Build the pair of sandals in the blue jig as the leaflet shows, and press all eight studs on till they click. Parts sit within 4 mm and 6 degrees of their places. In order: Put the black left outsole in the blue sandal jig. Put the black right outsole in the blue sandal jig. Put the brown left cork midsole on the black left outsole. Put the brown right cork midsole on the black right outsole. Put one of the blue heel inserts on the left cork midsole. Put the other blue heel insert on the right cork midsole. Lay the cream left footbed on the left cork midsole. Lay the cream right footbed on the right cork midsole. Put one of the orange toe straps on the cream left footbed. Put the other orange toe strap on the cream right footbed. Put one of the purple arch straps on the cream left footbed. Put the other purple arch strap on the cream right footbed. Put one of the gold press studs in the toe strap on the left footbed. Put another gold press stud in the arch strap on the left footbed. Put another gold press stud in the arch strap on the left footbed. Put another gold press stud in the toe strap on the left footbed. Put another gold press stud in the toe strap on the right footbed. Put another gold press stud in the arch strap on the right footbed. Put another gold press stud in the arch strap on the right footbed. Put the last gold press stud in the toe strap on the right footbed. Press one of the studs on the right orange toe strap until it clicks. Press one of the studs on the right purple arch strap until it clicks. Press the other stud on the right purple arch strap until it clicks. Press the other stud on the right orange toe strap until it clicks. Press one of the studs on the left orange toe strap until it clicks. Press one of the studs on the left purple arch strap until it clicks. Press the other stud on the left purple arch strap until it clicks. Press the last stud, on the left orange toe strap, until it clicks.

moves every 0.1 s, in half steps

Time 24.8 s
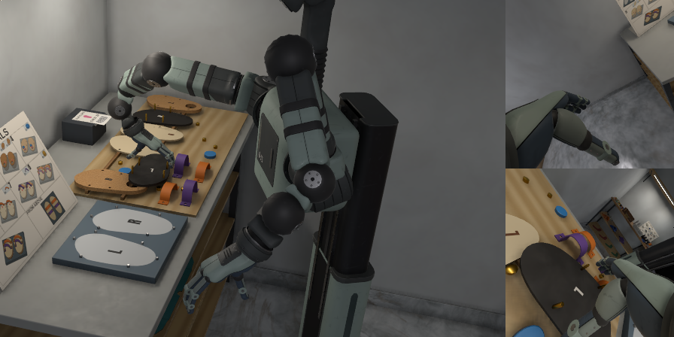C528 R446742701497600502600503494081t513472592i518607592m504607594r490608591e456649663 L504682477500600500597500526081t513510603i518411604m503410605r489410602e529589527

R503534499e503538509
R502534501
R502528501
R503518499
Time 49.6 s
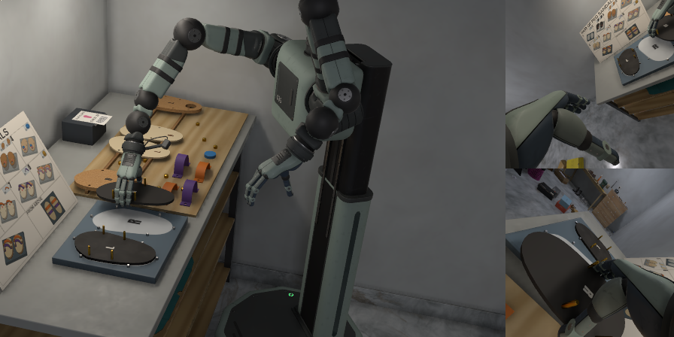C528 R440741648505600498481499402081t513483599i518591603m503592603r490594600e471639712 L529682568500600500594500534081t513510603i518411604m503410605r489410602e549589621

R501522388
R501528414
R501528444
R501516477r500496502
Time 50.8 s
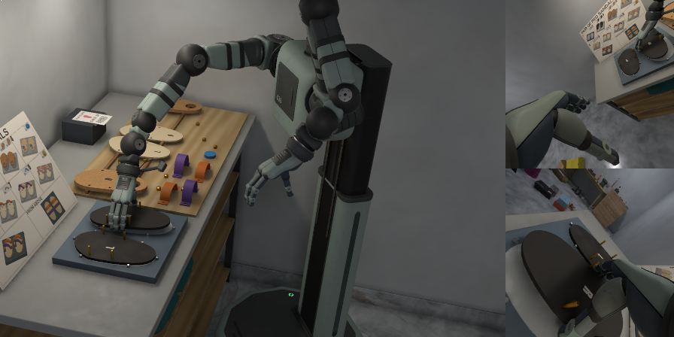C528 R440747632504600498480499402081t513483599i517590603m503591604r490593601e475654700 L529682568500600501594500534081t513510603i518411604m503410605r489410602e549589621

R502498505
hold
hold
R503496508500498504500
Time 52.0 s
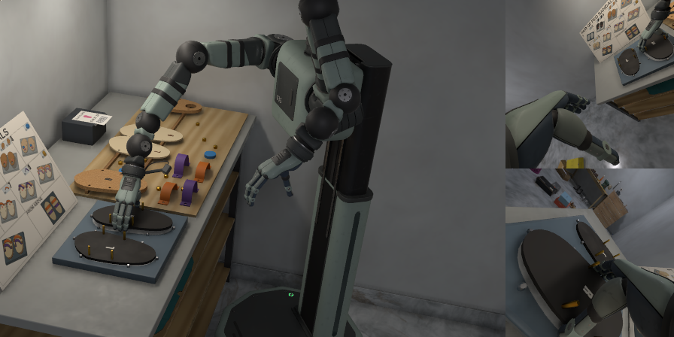C528 R441750635498600497482497402081t514483599i517590603m503591604r490592601e475652700 L529682568500600500594500534081t513510603i518411604m503410605r489410602e549589621

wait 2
Rt501504502i501498501m500497501r500496501
Rt498502500i500499500m500499500r500499501
Rt499500500i500501500m500501500r500501500
Rt499500499
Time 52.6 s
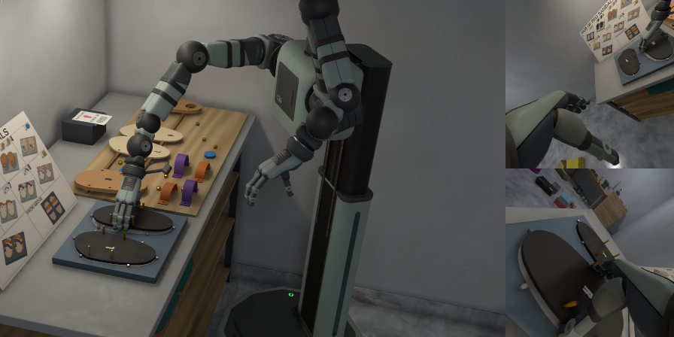C528 R441750635498600497482497402081t514482599i517591602m503591603r490593601e475652700 L529682568500600500594500534081t513510603i518411604m503410605r489410602e549589620

Rt499499499i500501499m500501499r500501499
Rm500502499r500501499
Rt499497499i500503498m500503498r500503498
Rt499494496i500508495m500508495r500506495
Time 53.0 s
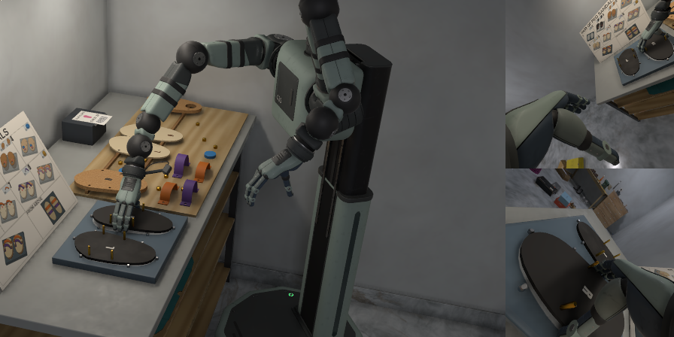C528 R441750635498600497482497402081t514480598i518593601m503593602r490595600e475652700 L529682568500600501594500534081t513510603i518411604m503410605r489410602e549589620

Rt498491493i500513492m501512491r500509493
Rt499493494m500512492r500511492
Rt500497497i500507495r500508494
hold
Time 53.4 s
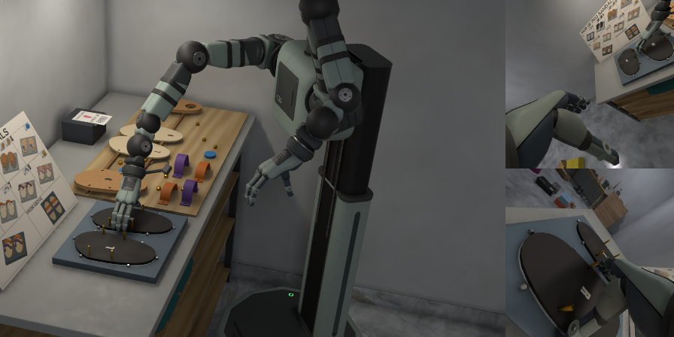C528 R441750635498600497482497402081t512471592i518605594m503607594r489606592e475652700 L529682568500600500594500534081t513510603i518411604m503410605r489410602e549589621

R500494504m500501500
R501472507
R501446513499504502500
R502436538499518502500
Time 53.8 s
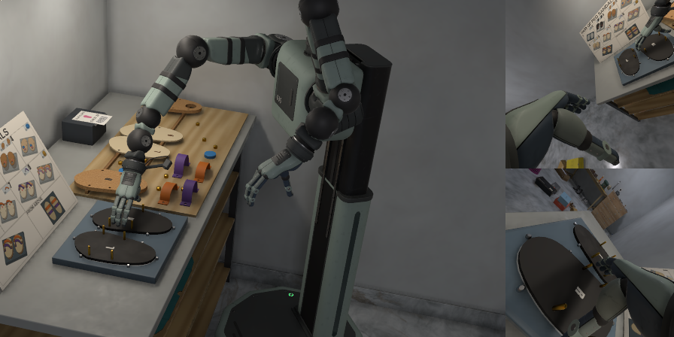C528 R441744636497600497481497402081t513472592i518606592m503608594r489608590e475646701 L529682568500600501594500534081t513510603i518411604m503410605r489410602e549589621

R504444569500530500500e499418540
R503456592500540500500
R503466605500546500500
R503474609501548498500
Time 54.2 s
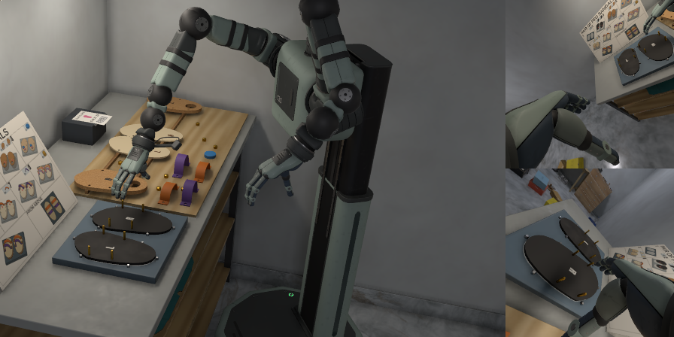C528 R441735650496600498459496409081t513472592i518606592m503608594r489608590e475629711 L529682568500600501594500534081t513510603i518411604m503410605r489410602e549589621

R503480609501550498500
R503484609500550500500
R504488612502550501500
R504490612503550499500
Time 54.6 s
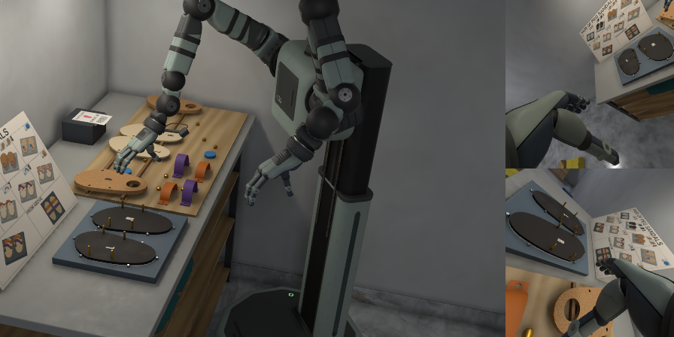C528 R442731677496600499425497434081t513472592i518606592m503608594r489608590e476619721 L529682568500600501594500534081t513510603i518411604m503410605r489410602e549589620

R503492609501550498500
R502494611500550500500
R502494611502550501500
R503496609502550501500
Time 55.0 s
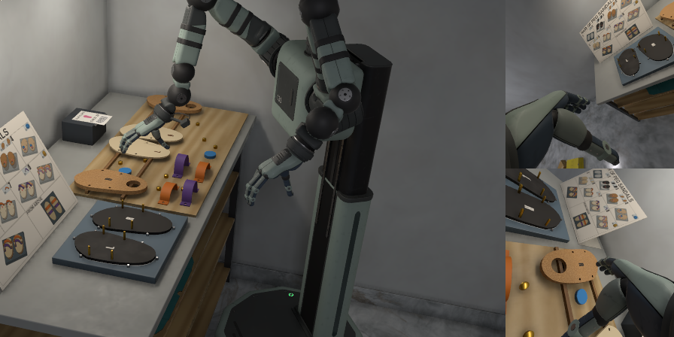C528 R442729701497600501406497466081t513472592i518606592m503608594r489608590e478615729 L529682568500600500594500534081t513510603i518411604m503410605r489410602e549589620

R503498609500550500500
R502498611500550500500
R502498611501550498500
R503500609501550498500
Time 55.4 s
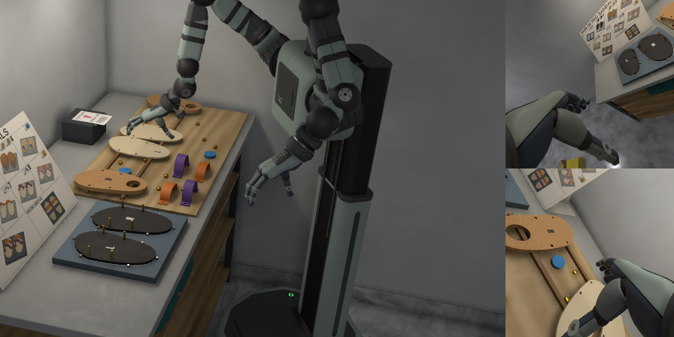C528 R443729724498600502400498503081t513472592i518606592m503608594r489608590e478613735 L529682568500600500594500534081t513510603i518411604m503410605r489410602e549589621

R503500609502550501500
R505502610502550501500e496506535
R505502610500550500500
R502504611500550500500
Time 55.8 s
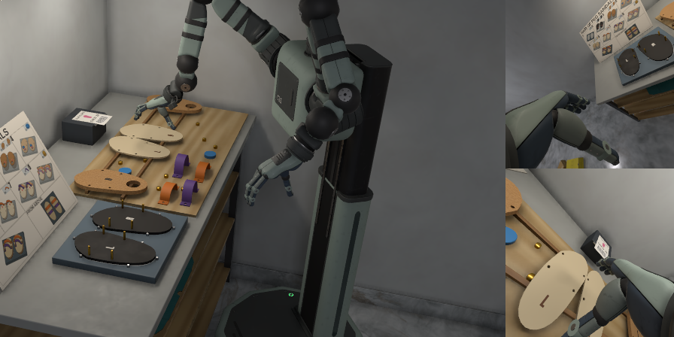C528 R443729748499600503408498539081t513472592i518606592m503608594r489608590e478614743 L529682568500600501594500534081t513510603i518411604m503410605r489410602e549589621

R502504611501550498500
R503506609501552498500
R501506608500550500500
R503506609500550500500
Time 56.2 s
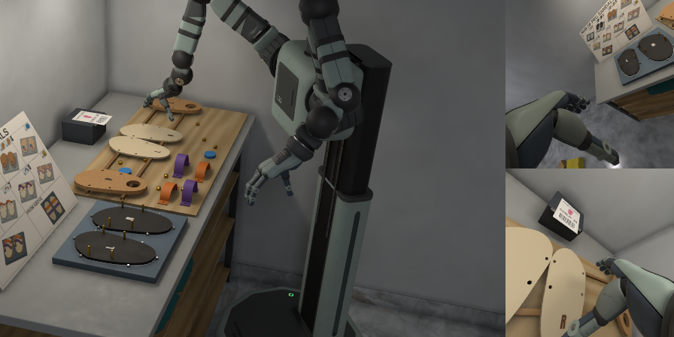C528 R443731771501600503429499571081t513472592i518606592m503608594r489608590e477616752 L529682568500600500594500534081t513510603i518411604m503410605r489410602e549589621

R503506609500550500500
R503508609500550500500
R503510609500550500500
R505512608502550501500
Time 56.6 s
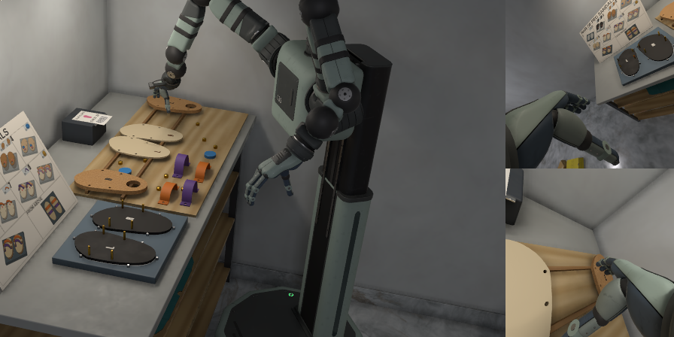C528 R444733795502600502460499592081t513472592i518606592m503608594r489608590e477621762 L529682568500600500594500534081t513510603i518411604m503410605r489410602e549589621

R504512607502550501500
R504514607500550500500
R504516607500550500500
R503520605500548500500
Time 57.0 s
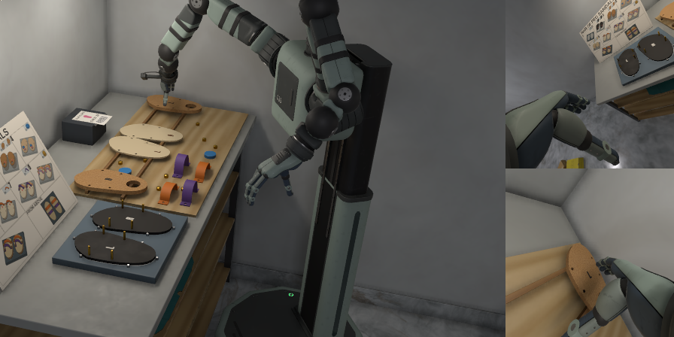C528 R444736819503600501497499600081t513472592i518606592m503608594r489608590e476631771 L529682569500600500594500534081t513510603i518411604m503410605r489410602e549589621

R502524596500544500500
R503528577500534500500
R501528555500524500500
R501516529502514501500
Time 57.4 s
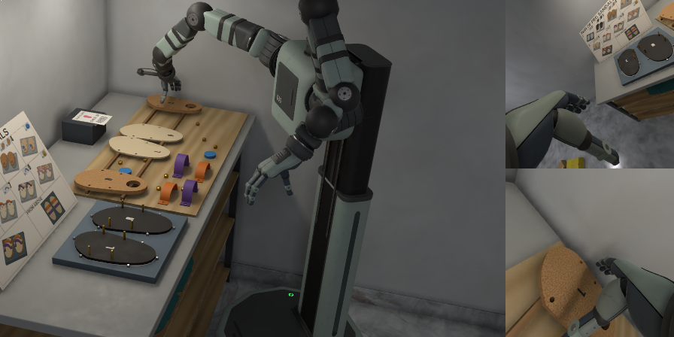C528 R444743836504600500524500597081t513472592i518606592m503608594r489608590e475646776 L529682569500600500594500534081t513510603i518411604m503410605r489410602e549589621

hold
hold
hold
R503498499
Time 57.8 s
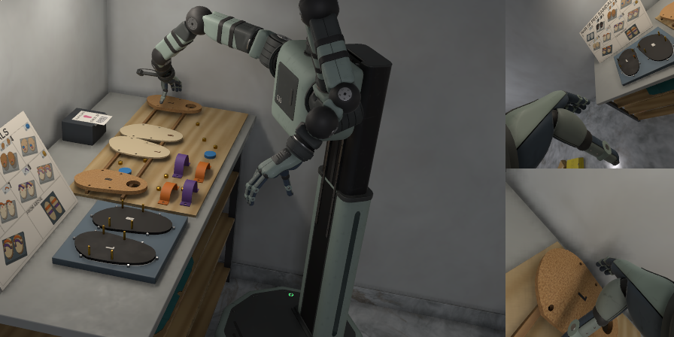C528 R444743837503600500526499597081t513472592i518606592m503608594r489608590e474648776 L529682569500600500594500534081t513510603i518411604m503410605r489410602e549589621

hold
R503500497
hold
hold
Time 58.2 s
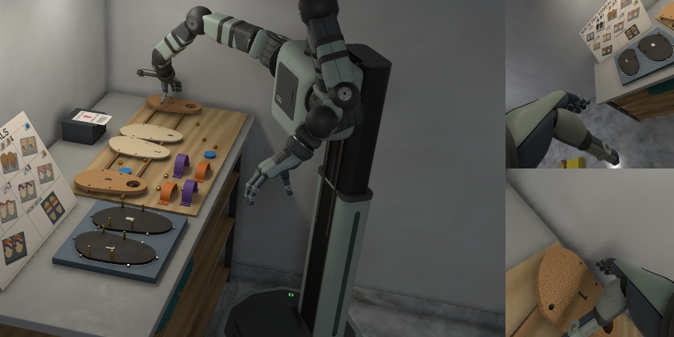C528 R445744837503600500526499597081t513472592i518606592m503608594r489608590e474648776 L529682569500600500594500534081t513510603i518411604m503410605r489410602e549589621

hold
R512500496499498502500
R521506496497496503500
R519516497
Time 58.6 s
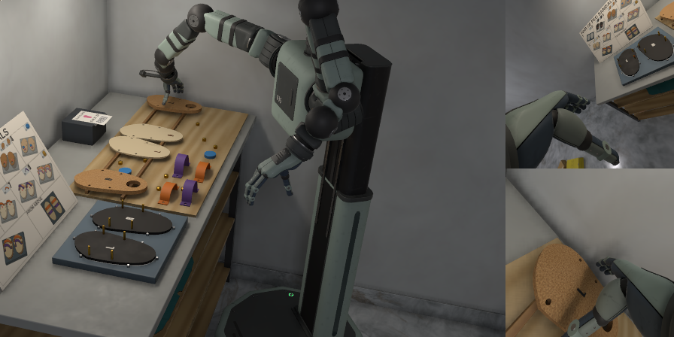C528 R446744836502600499524500597081t513472592i518606592m503608594r489608590e475646778 L529682569500600500594500534081t513510603i518411604m503410605r489410602e549589621

R507522499
R503524499
R501522498
R503512499
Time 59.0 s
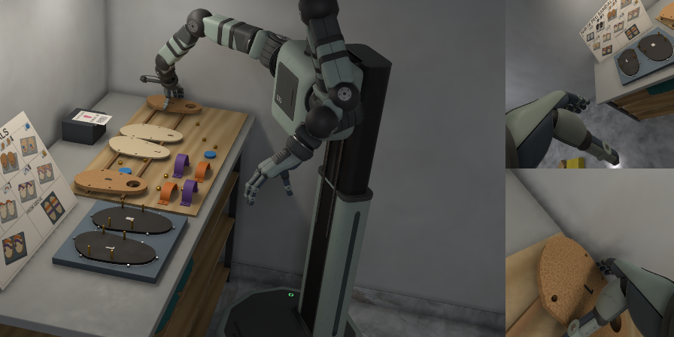C528 R447750836502600499524501597081t513472592i518606592m503608594r489608590e475650778 L529682569500600500594500534081t513510603i518411604m503410605r489410602e549589621

R503502499
hold
hold
hold
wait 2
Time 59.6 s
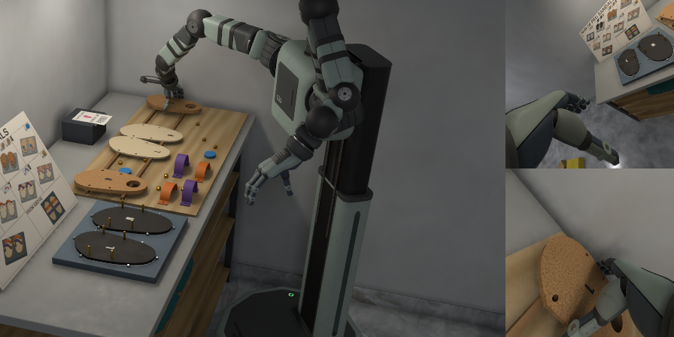C528 R447750836502600499524501597081t513472592i518606592m503608594r489608590e475651778 L529682569500600500594500534081t513510603i518411604m503410605r489410602e549589621

hold
R503496499
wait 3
Rt500503503i500498503m500496503r500497503
Rt500504504i500496504m500495504r500495504
Rt500504503i500495504m500495504r500495504
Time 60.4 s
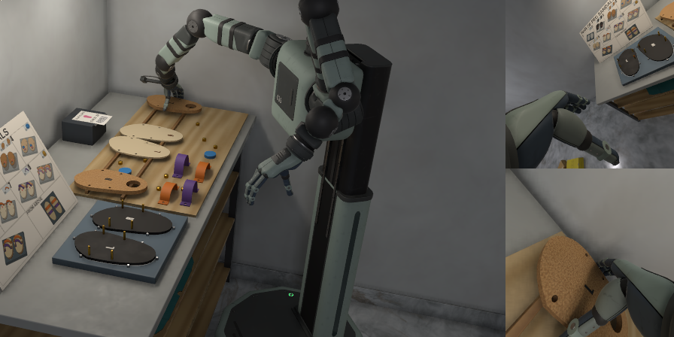C528 R447750836502600499524501597081t513474594i518606594m503605596r490606592e475651778 L529682569500600500594500534081t513510603i518411604m503410605r489410602e549589621

Rt500503502i500497501m500495504r500494504
Rt500502501i500499500m500495504r500495504
Rt500502501m500494503r500495503
Rt500498499m500498501r500495503
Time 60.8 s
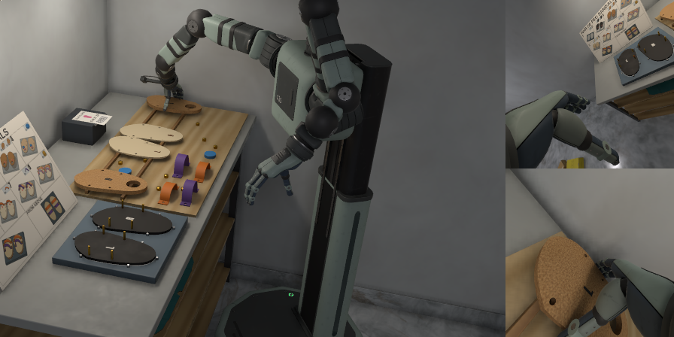C528 R447750836502600499524501597081t513476596i518603595m503600600r490599597e475651778 L529682569500600500594500534081t513510603i518411604m503410605r489410602e549589621

Rt500503502i500497502m500498500
Rt500511505i500493503m500497500r500498501
Rt500516507i500490504m500494501r500497501
Ri500492503r500496501
Rt500515506i500491504m500492503
hold
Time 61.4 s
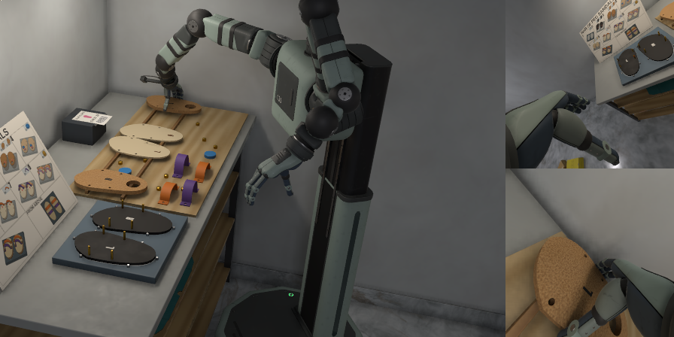C528 R447750836502600499524501597081t513478597i517600597m503598600r490597598e475650778 L529682569500600500594500534081t513510603i518411604m503410605r489410602e549589621

R501496498r500497501
R503494499
R502490501
R502486501
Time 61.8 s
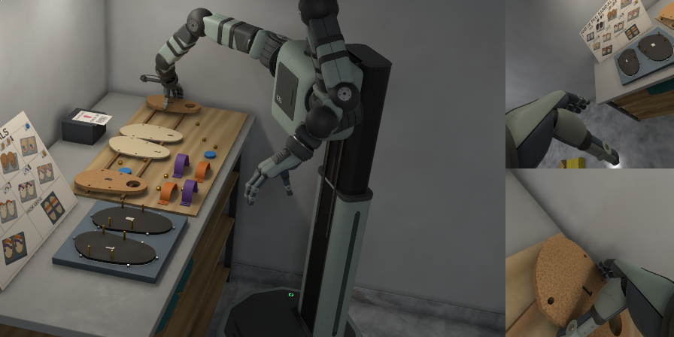C528 R447749836502600499524501597081t514479598i517600597m503598601r489597598e475650778 L529682569500600500594500534081t513510603i518411604m503410605r489410602e549589621

R503482499
R501474492t498513505m501492502
R499462480
R495466464
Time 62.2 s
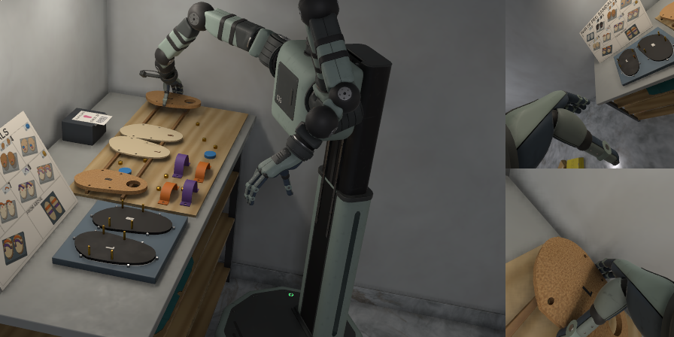C528 R446743834502600499524501597081t513479598i518600597m503598601r489597598e476645777 L529682569500600500594500534081t513510603i518411604m503410605r489410602e549589621

R493484449
R493496454t498512504i500491504r501496502
R497500475
hold
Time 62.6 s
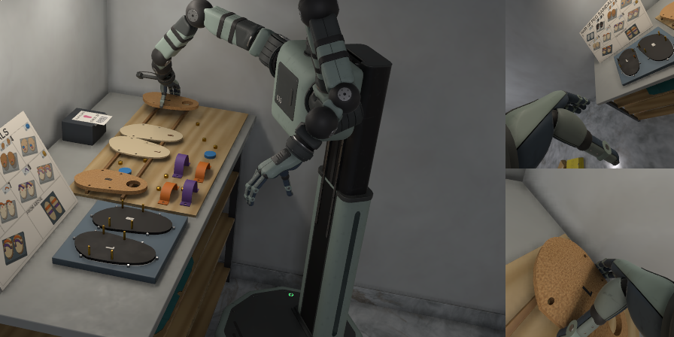C528 R445742826502600499524501597081t513479598i518600597m503598601r490597598e474641774 L529682568500600500594500534081t513510603i518411604m503410605r489410602e549589621

Rr500494502
hold
hold
R503496499
B502504500
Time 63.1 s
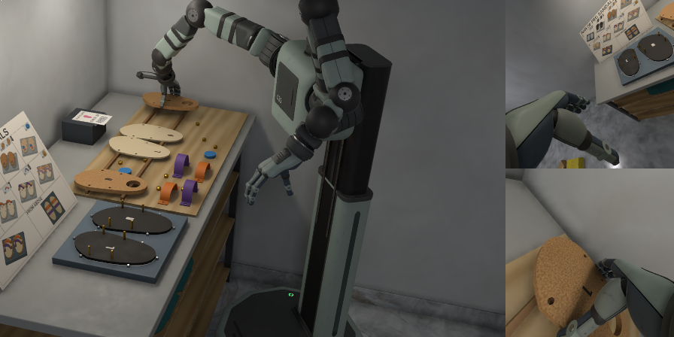C528 R445742826502600499524501597081t514479598i518600597m503598601r490597598e474641774 L529682569500600500594500534081t513510603i518411604m503410605r489410602e549589621

Rt497510504m500491502 B506511500
B511519499
B515527499
B519535500
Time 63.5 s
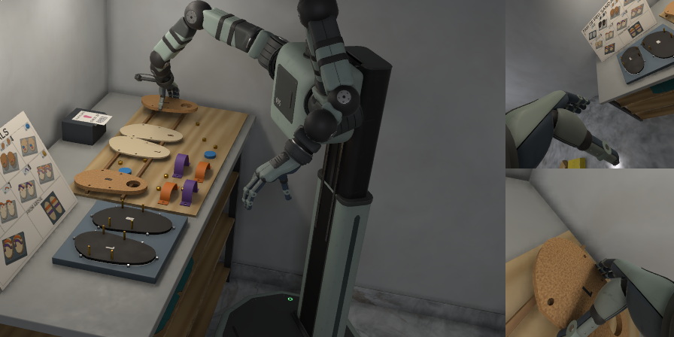C528 R444743819502600499524501597081t513479598i518600597m503598601r490597598e473641765 L527682561500600500594500534081t513510603i518411604m503410605r489410602e547589612

B522541500
B525547499
B528552499
B530556499
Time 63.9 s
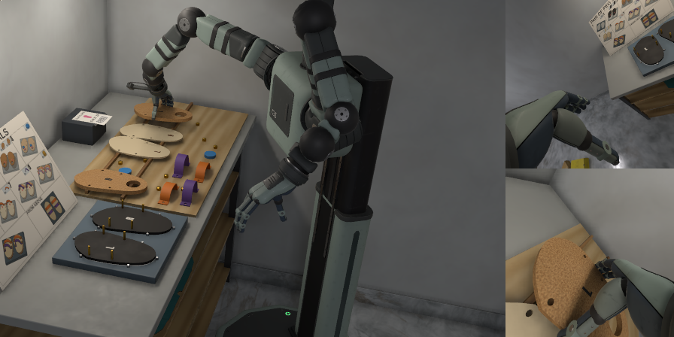C528 R441742800502600499524501597081t513479598i518599597m503598601r490597598e470641744 L524682542500600500594500534081t513510603i518411604m503410605r489410602e544589590

B532558499
B533561499
B534562499
B534562499
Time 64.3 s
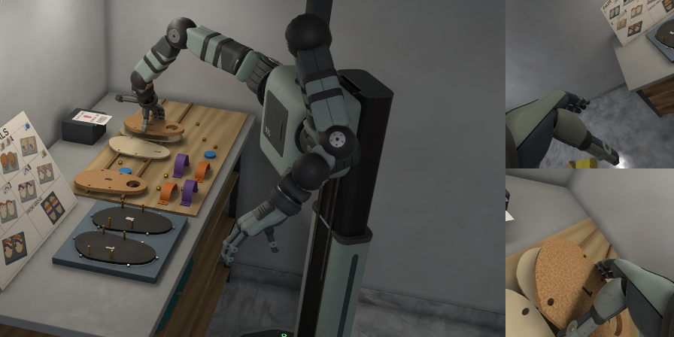C528 R436742767502600499525501597081t513479598i518599597m503598601r490597598e465641715 L518682509500600500594500533081t513510603i518411604m503410605r489410602e538589561

Rt498509503r500494502 B533560499
B532558499
B530555499
B527551499
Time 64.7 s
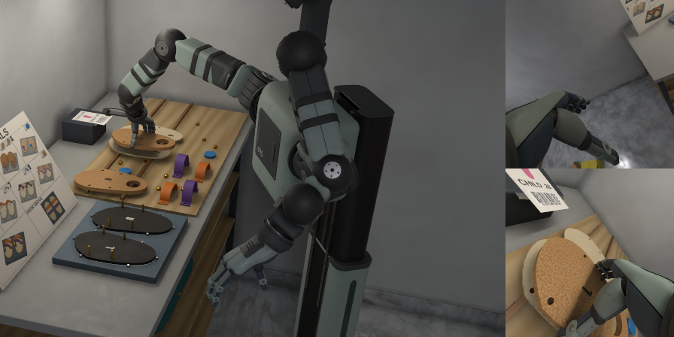C528 R431742739502600499525500597081t514479598i518600597m503598601r490596598e460641687 L513682481500600500594500533081t513510603i518411604m503410605r489410602e533589533

B525546499
B522540499
B518533500
B514525500
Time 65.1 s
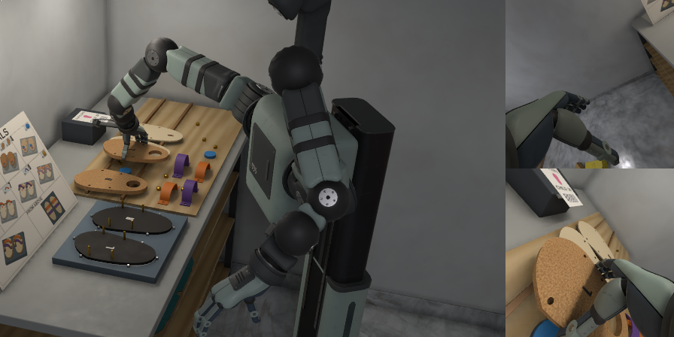C528 R429742721502600499525500597081t514479598i518600597m503598601r489596598e457641667 L509682462500600501595499533081t513510603i518411604m503410605r489410602e530589513

B510518500
B505510500
Rt496508503m501491502r501493503
hold
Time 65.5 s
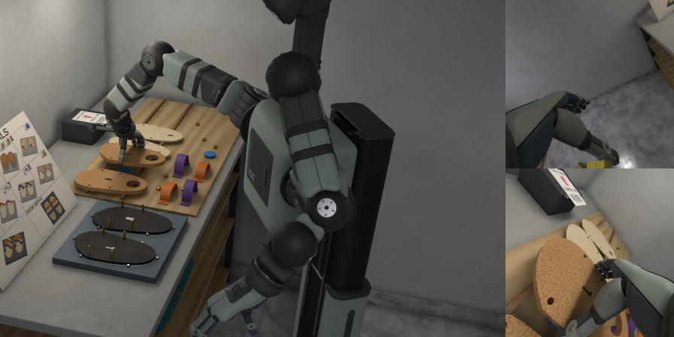C528 R427742714502600499525500597081t514479598i518600597m503598601r490596598e456641662 L508682455500600501594499533081t513510603i518411604m503410605r489410602e529589507

hold
hold
Rr500491503
hold
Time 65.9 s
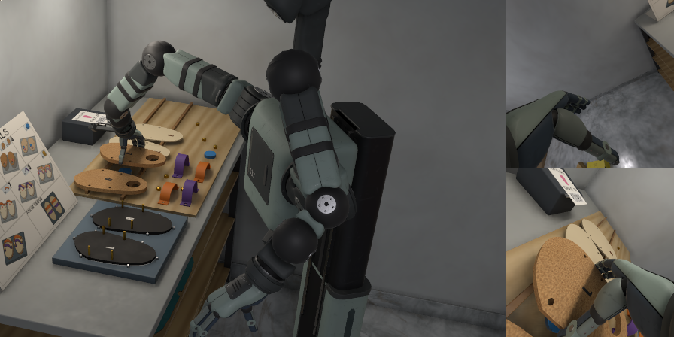C528 R427742715502600499525501597081t513479598i518599597m503598601r490596599e456641662 L508682456500600500594500533081t513510603i518411604m503410605r489410602e529589508

hold
hold
hold
hold
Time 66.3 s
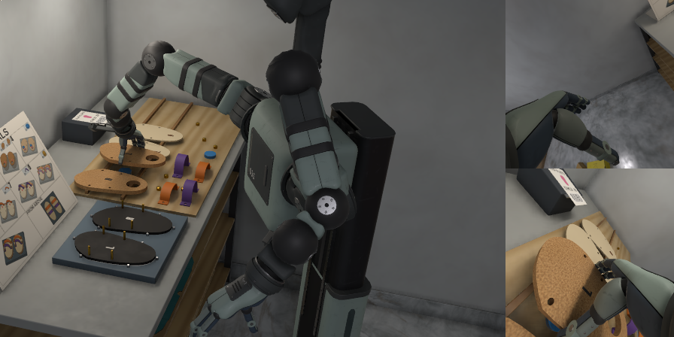C528 R427742715502600499525501597081t513479598i518599597m503598601r490596599e456641662 L508682456500600500594500533081t513510603i518411604m503410605r489410602e529589508

R503480482
R505460461
R506452429
R508454404
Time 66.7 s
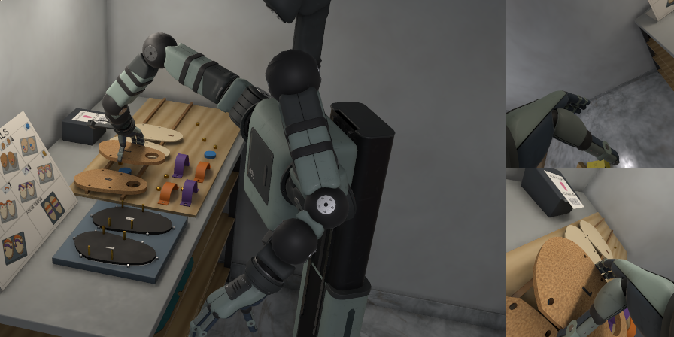C528 R428736707502600499525501597081t513479598i518599597m503598601r490596599e457634659 L508682456500600500594500533081t513510603i518411604m503410605r489410602e529589508

R508458387
R510464381
R509470379
R509474379
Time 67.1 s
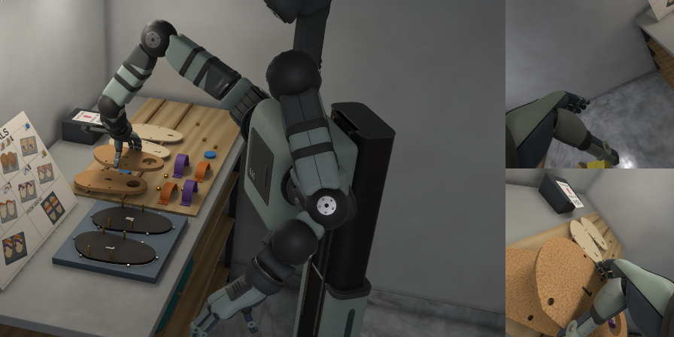C528 R429729681502600499525501597081t513479598i518599597m503598601r490596599e457623648 L508682456500600500594500533081t513510603i518411604m503410605r489410602e529589508

R510478377501498498500
R510480377
R508484376
R508486376
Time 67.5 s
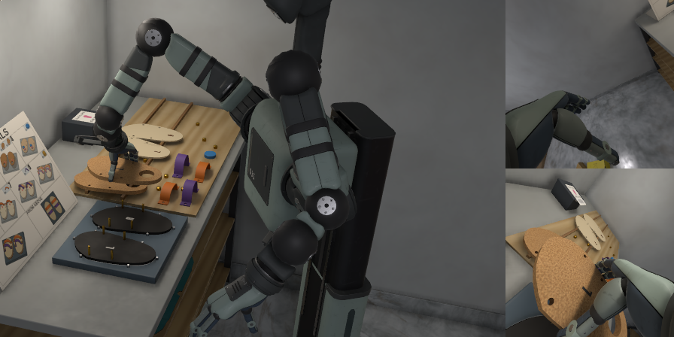C528 R430725658502600499524500597081t513479598i518599597m503598601r490596599e456619634 L508682456500600500594500533081t513510603i518411604m503410605r489410602e529589508

R509488379
R509490379
R508494376
R507498378
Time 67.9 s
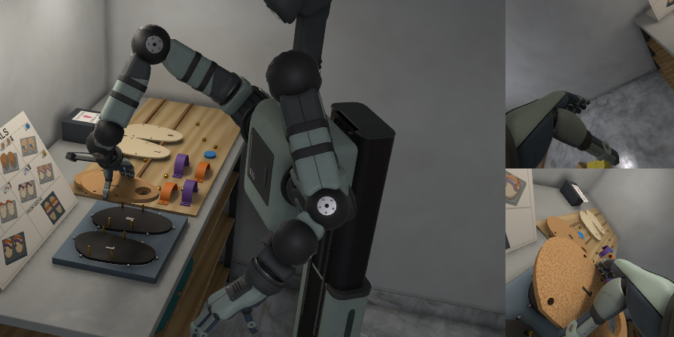C528 R432723631502600499524500597081t513479598i518599597m503598601r490596599e456619618 L508682456500600500594500533081t513510603i518411604m503410605r489410602e529589508

R507504378
R509512385
R507524410
R504530441
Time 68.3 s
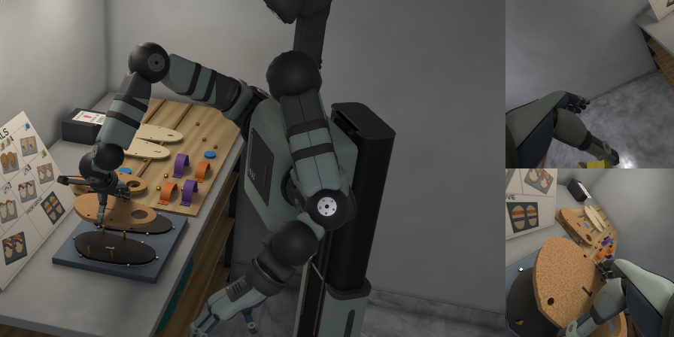C528 R433726604503600499524500597081t513479598i518599597m503598601r490596599e457624602 L508682455500600500594500533081t513510603i518411604m503410605r489410602e529589508

R502522473i500491504m500490503r501491503
hold
hold
hold
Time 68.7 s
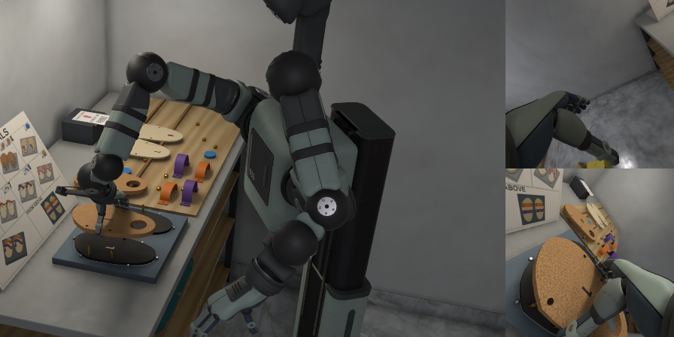C528 R434729600503600499524500597081t513479598i518599598m503597602r490596599e457627599 L508682455500600500594500533081t513510603i518411604m503410605r489410602e529589508

R501498503500498500500
hold
R503514503
R504540506499498502500
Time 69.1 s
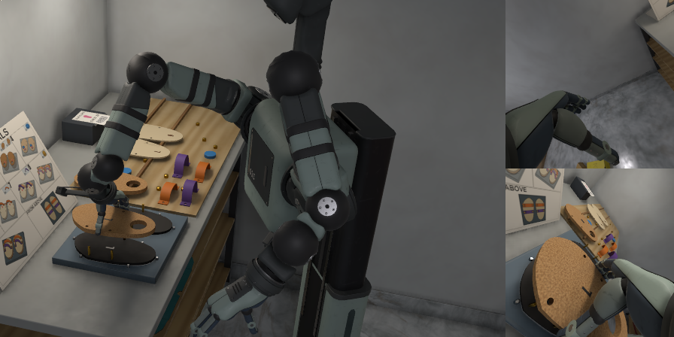C528 R434729600503600499524500597081t514479598i518599598m503597602r490596599e457628599 L508682455500600500594500533081t513510603i518411604m503410605r489410602e529589508

R503552508500496504500
R503546508
R502532505
R503520503
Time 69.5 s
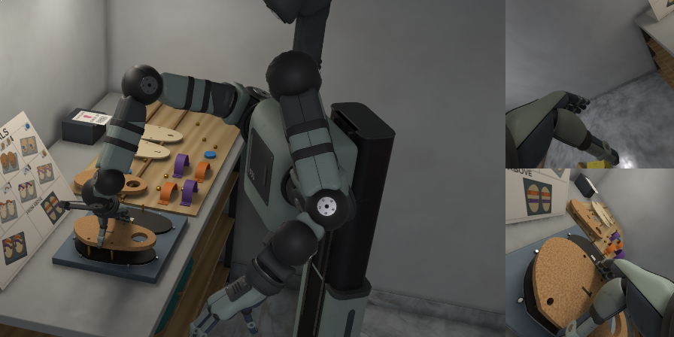C528 R434740601501600500522500598081t514479598i518599598m503597602r490596599e454635598 L508682455500600500594500533081t513510603i518411604m503410605r489410602e529589508

R504516501
R502516501
R501518503
R501518503
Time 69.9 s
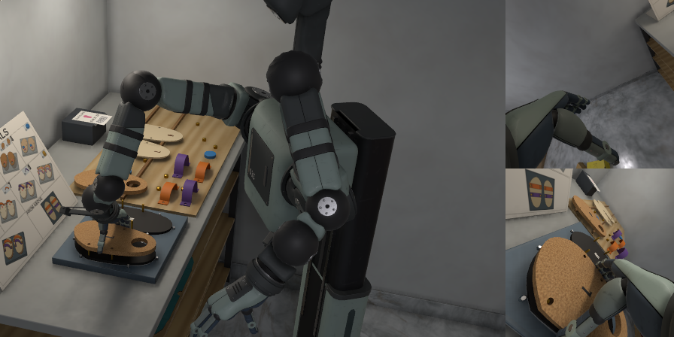C528 R434743601501600499522500598081t514479598i518599598m503597602r490596599e454638597 L508682455500600500594500533081t513510603i518411604m503410605r489410602e529589508

R501518503
R501518503
R502514501
hold
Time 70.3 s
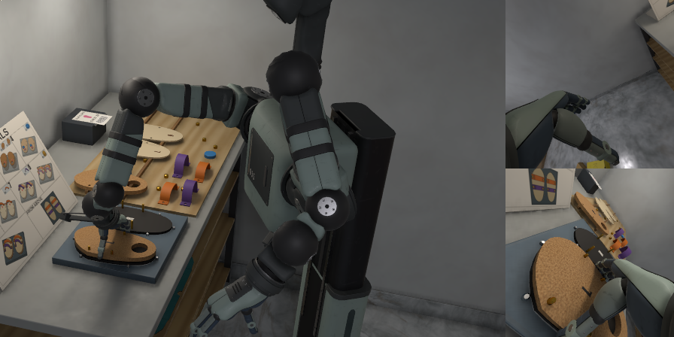C528 R434747601501600500522500598081t514479598i518599598m503597602r490596599e453641596 L508682455500600500594500533081t513510603i518411604m503410605r489410602e529589508

R501500503
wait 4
R500500504
hold
hold
hold
Rt498505502i500495502m501495501r501495502
Rt499500500i500500501m500500501r500500501
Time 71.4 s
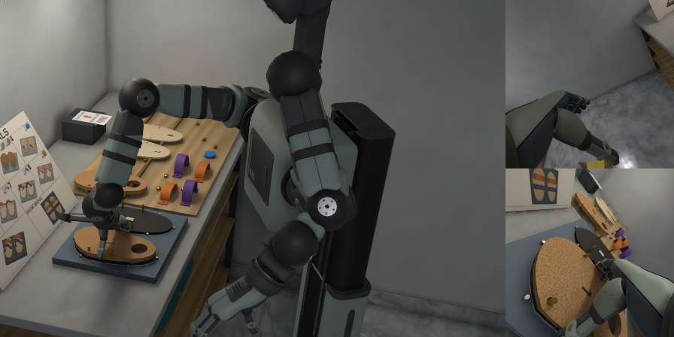C528 R434748601501600499522500598081t514478598i518601597m503599602r490597599e453642596 L508682455500600501594500533081t513510603i518411604m503410605r489410602e529589508

Rt500499500i500501500m500501500r500501500
Rt497499499i500500499m500501499r500501499
Rt499499499i500500499
Rt500499498i500501498m500501498r500501499
Rt499495496i500506496m500505496r500505496
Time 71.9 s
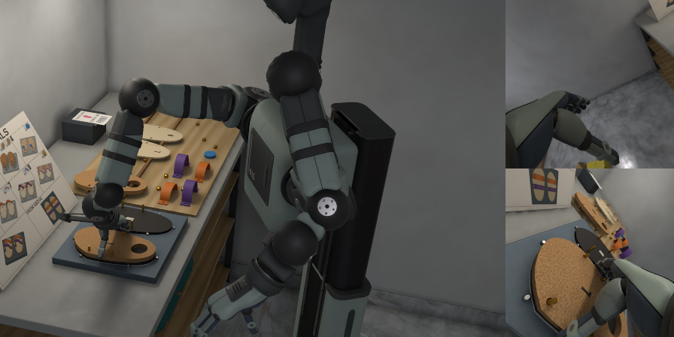C528 R434748601501600500522500598081t514476596i518601596m503599600r490598598e453642596 L508682455500600500594500533081t513510603i518411604m503410605r489410602e529589508

Rt498495496i500506496m500508494r500507495
Rt499496496i500504497m500506495r500507495
Rt500499499i500501500r500505496
R502488501t501501500i500499501
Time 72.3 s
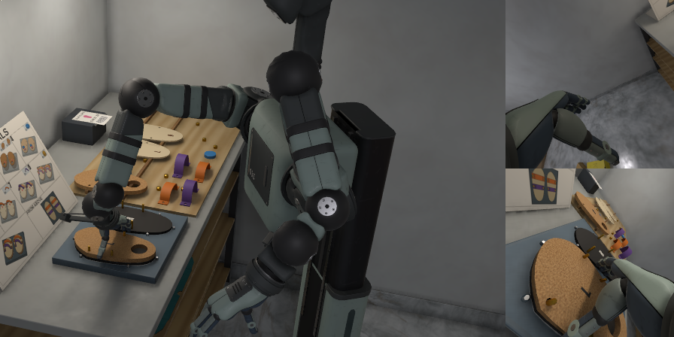C528 R434747601501600500522500598081t512472592i518607593m503606595r490606592e453642596 L508682455500600500594500533081t513510603i518411604m503410605r489410602e529589508

R504468501
R503454503
R501446503
R501456503
